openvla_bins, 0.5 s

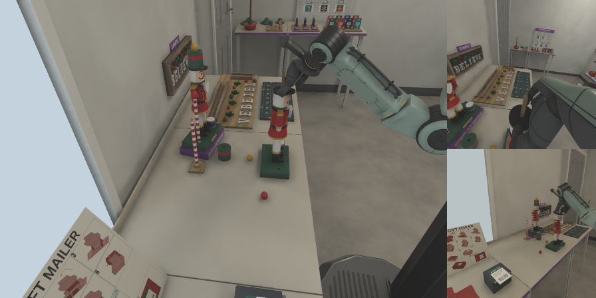R 195 -200 938, -41 61 68, 37 -57 73, 32, tips 20 21 133, 21 91 134, 8 54 76, -14 51 68. Base. Camera 739, -3 -79 -61

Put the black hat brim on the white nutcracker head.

129 126 125 128 128 128 75 127 119 132 127 136 131 128 128 128 128 128 128 128 128 128
